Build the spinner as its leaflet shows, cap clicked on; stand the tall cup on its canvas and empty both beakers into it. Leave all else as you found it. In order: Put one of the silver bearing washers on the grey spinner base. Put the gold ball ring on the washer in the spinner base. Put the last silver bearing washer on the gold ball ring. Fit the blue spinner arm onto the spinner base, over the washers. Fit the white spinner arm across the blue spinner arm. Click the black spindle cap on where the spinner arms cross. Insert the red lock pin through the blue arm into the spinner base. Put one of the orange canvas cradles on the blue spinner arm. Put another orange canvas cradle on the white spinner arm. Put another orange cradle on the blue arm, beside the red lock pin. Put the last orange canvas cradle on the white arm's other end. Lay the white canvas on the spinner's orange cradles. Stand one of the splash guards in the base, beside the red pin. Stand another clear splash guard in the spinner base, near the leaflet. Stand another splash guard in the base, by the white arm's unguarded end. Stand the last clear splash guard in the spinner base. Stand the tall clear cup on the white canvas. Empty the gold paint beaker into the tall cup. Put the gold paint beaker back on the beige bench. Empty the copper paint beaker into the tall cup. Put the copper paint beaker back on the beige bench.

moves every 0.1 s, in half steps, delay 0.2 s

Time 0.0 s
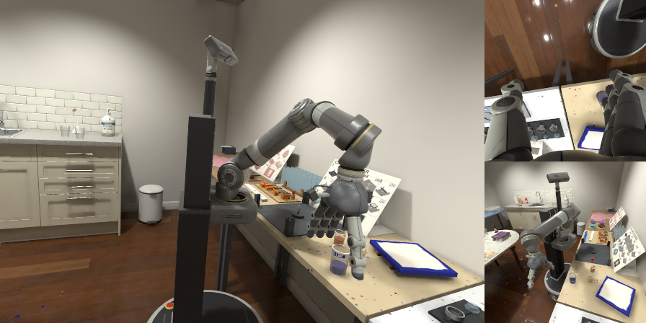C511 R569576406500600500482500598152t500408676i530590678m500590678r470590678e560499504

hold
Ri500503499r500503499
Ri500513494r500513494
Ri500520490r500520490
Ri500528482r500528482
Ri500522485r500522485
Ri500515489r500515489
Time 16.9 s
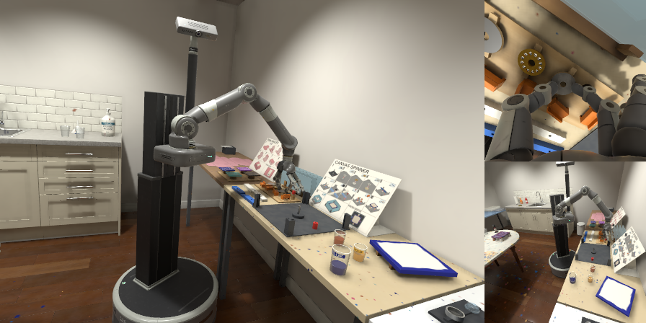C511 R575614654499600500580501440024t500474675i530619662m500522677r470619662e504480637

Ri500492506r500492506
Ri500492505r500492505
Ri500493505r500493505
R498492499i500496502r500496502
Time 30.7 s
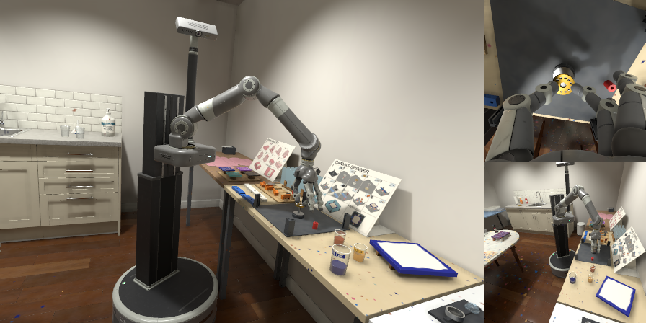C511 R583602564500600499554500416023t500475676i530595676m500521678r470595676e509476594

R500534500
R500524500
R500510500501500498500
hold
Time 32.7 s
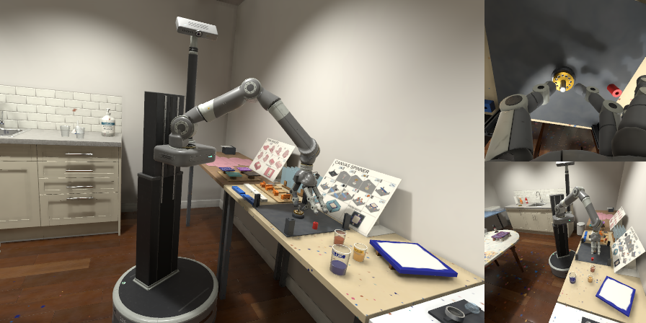C511 R583601567501600500555500416034t500470676i530624657m500528678r470625657e508474596

R482490616499494502500
R481500624
R481500624502496501500
R481500624502494501500
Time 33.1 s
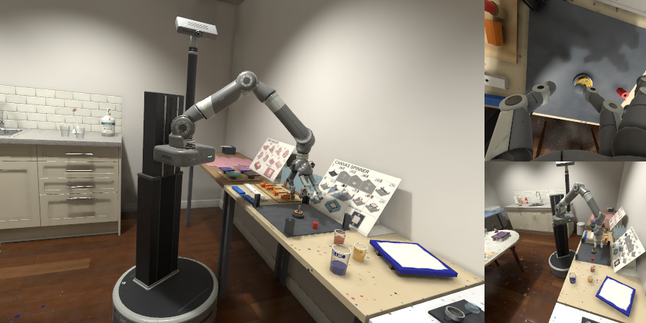C511 R579597587500600499557499418034t500470676i530624657m500528678r470625657e503467608

R481500622500494500500
R481500622500494500500
R481500624
R481500622502496501500
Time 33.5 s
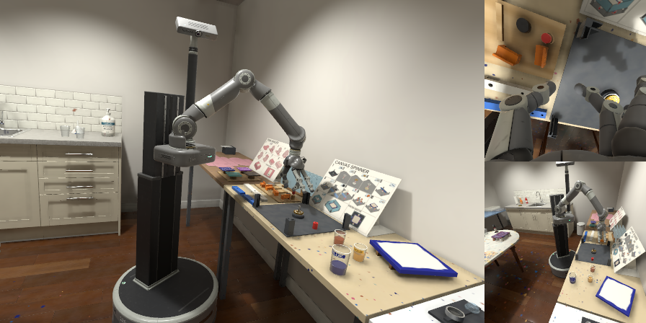C511 R575597618500600499561499421034t500470676i530624657m500528678r470625657e498465620

R481500622500494500500e482508562
R481500622500494500500
R483500624500494500500
R481500622
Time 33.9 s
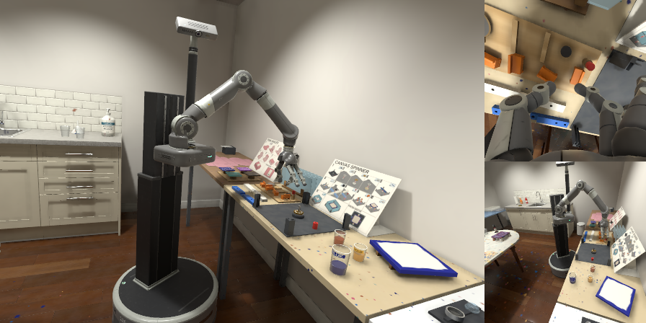C511 R571597641500600499563499423034t500470676i530624657m500528678r470625657e494466633

R481500622502496501500
R481500622502494501500
R480504619500494500500
R483522601500496500500
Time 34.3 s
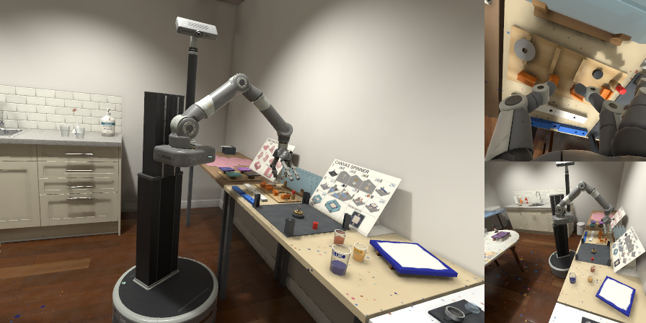C511 R567597668500600500566500425034t500470676i530624657m500528678r470625657e491470645

R488542579
R496552543503498499500
R499548514
R499528502
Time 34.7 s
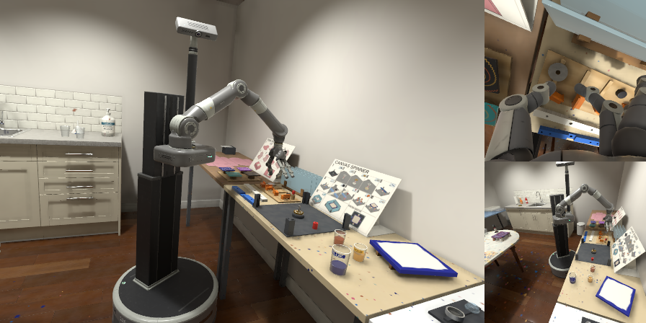C511 R563603689499600499568500426034t500470676i530624657m500528678r470625657e491479654

hold
hold
R499500497500500500500
hold
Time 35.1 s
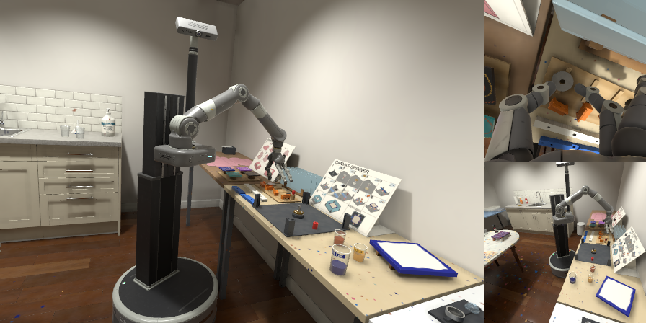C511 R563608690500600500568500427034t500470676i530624657m500528678r470625657e492480655

hold
hold
R496512499
R493526497
R494528498
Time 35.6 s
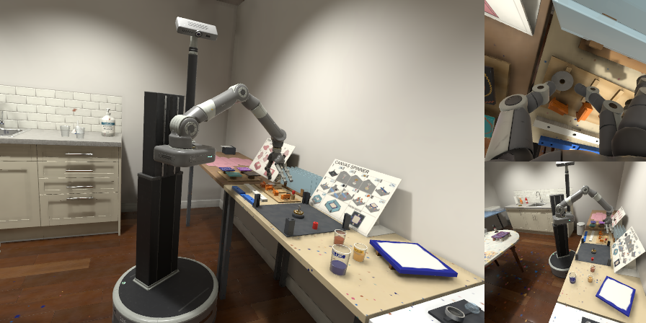C511 R563609690500600500568500427034t500470676i530624657m500528678r470625657e492481655

R498520499
hold
hold
R500500500
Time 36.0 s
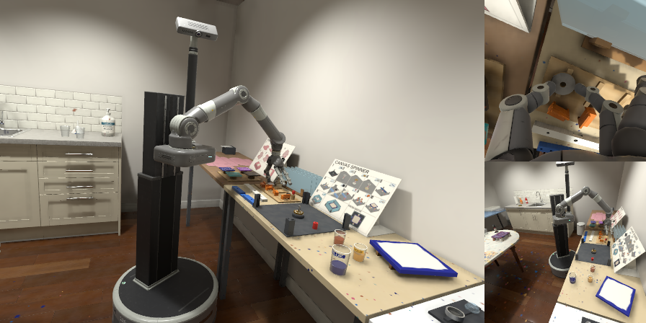C511 R562614689500600500568500427034t500470676i530624657m500528678r470625657e493483656

Rt500505500m500495500
hold
Rt500505500m500495500
Rt500501500m500499500
Rt500504499i500498502m500494499r500497502
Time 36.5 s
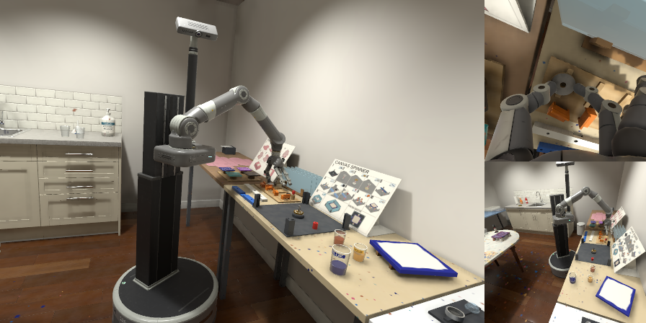C511 R562614689500600500568500427027t500474676i530624657m500524678r470625657e493483656

Rt500507498i500493506m500490497r500493506
Rt500508497m500488496r500493506
Ri500492506r500492506
Ri500492506r500492506
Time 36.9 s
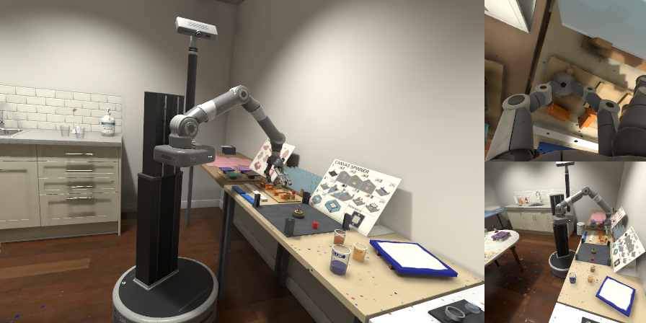C511 R562614689500600500568500427024t500475676i530621660m500522678r470621660e493483656

Ri500492506r500492506
Ri500492505r500492505
Ri500492505r500492505
Ri500492505r500492505
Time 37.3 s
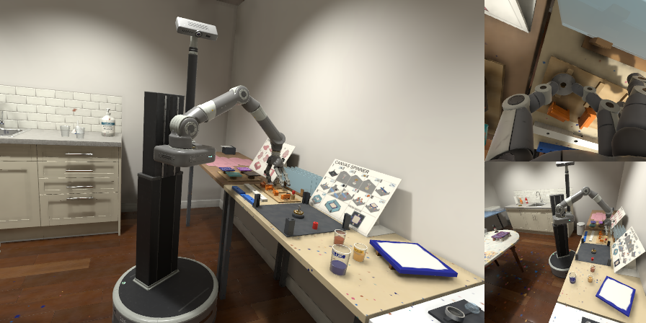C511 R562614689500600500568500427024t500475676i530612667m500522678r470612667e493483656

R500490500i500492505r500492505
R500476500i500492505r500492504
R500452494
R501428487
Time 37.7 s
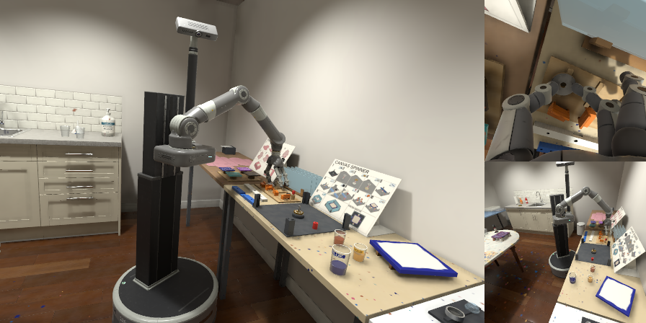C511 R562613689500600500568500427024t500475676i530602673m500522678r470602673e493482655

R506428459r500496501
R512454416
R517480386
R521492377
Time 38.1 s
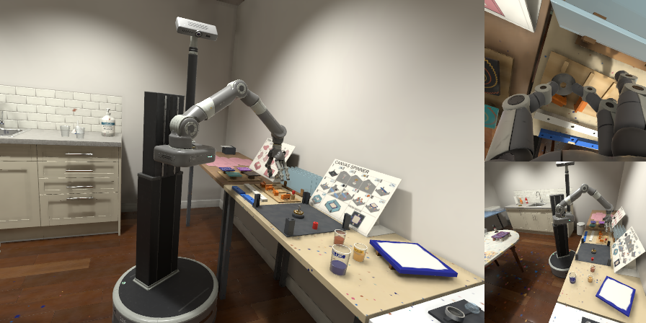C511 R564599680500600500568500427024t500475676i530598676m500522678r470595676e490472648

R519496376
R519498376
R519498376
R519498376
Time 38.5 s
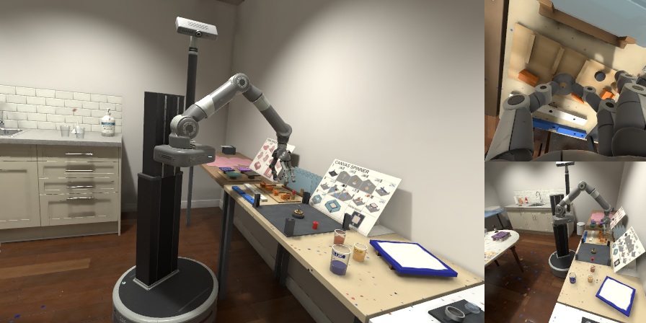C511 R568598656500600500568500427024t500475676i530598676m500522678r470594676e493467635

R517498376
R519498376
R519498378
R519498378
